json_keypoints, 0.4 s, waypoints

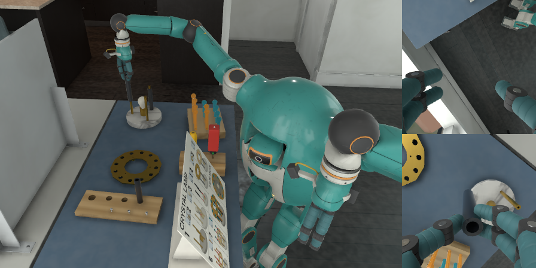R 299 -663 297, 0 0 -100, -8 -100 0, 9, tips 0 -13 143, 12 14 145, -12 13 145. L 399 356 412, 1 0 -100, -96 -28 -1, 60, tips 0 39 145, 12 -38 146, -12 -38 146. Base. Camera 829 515 933, -50 -62 -60, -79 62 2
{"right": {"points": [299.0, -663.2, 417.2, 299.9, -648.6, 297.2, 297.7, -678.0, 297.2], "thumb": [0.0, -13.1, 143.0], "index": [11.5, 13.6, 145.0], "middle": [-11.5, 13.2, 144.7]}, "left": {"points": [398.2, 356.3, 532.5, 360.5, 345.1, 412.2, 437.2, 367.9, 412.7], "thumb": [0.0, 39.3, 145.3], "index": [11.5, -37.9, 146.4], "middle": [-11.5, -37.9, 146.4]}, "base": [0.0, 0.0, 0.000]}

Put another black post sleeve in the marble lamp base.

{"right": {"points": [242.2, -751.1, 438.7, 242.0, -741.6, 318.6, 240.4, -761.5, 318.7], "thumb": [0.0, 6.9, 132.9], "index": [11.5, -4.7, 137.0], "middle": [-11.5, -3.1, 137.7]}, "left": {"points": [398.2, 356.1, 533.0, 360.3, 344.9, 412.7, 437.4, 367.8, 413.2], "thumb": [0.0, 39.4, 145.4], "index": [11.5, -38.3, 146.2], "middle": [-11.5, -38.3, 146.2]}, "base": [-0.1, 0.0, 0.000]}
